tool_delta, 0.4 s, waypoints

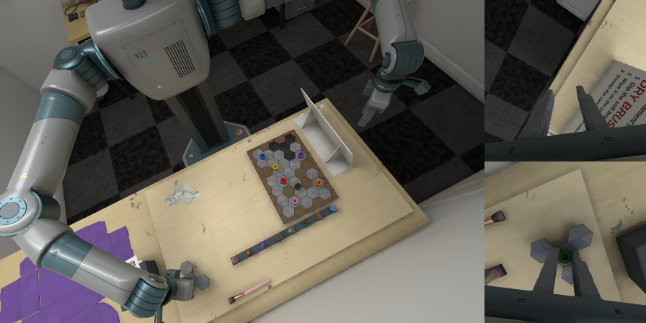R -292 800 -88, 0 100 0, -100 0 7, 23. L 340 723 450, 0 100 -1, -41 -1 -91, 42. Base. Camera 1700, -13 91 38, 99 14 0

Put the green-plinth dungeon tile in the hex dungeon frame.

R372422466500499471477 L500500500 B500500500
